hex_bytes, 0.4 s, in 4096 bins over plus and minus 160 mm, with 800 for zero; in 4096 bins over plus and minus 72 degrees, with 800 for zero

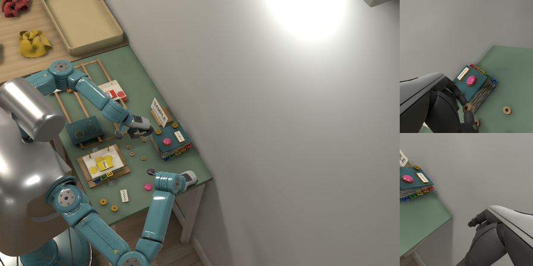R 125 1491 762, 0 100 1, 77 0 64, 72, tips 15 -12 123, 16 106 124, 6 44 74. L -50 1564 1028, 1 100 0, -94 1 -33, 5, tips 17 -32 106, 18 -61 107, 7 -44 69. Base. Camera 1665, 10 82 56, 99 -12 0

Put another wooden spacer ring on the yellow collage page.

8008008008008008004178008008008008008008008008007BEC5C7837FB7FC909F61800800800800800800800800800800800800
